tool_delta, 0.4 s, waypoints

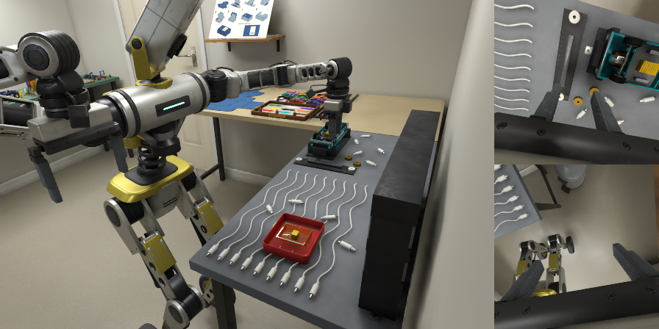R -289 253 483, 0 100 0, -63 0 -78, 110. L 264 396 983, 0 100 0, 52 0 86, 48. Base. Camera 510, -3 45 89, 100 7 0

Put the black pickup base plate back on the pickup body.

R499501500 L487471501499501500503 B500500500
